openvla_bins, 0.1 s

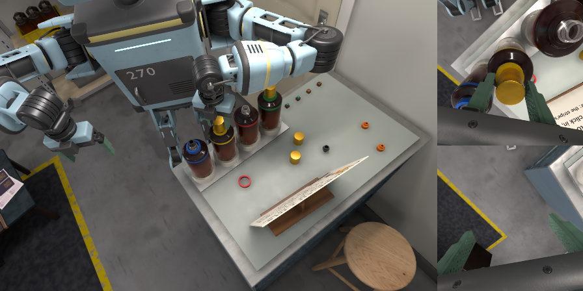R -367 27 777, 14 51 85, 98 -18 -5, 110. L 1 -69 837, 14 51 85, 94 20 -27, 45. Base. Camera 910, -14 -51 -85

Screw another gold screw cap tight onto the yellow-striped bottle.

128 128 128 128 128 128 255 128 128 128 128 128 128 103 128 128 128
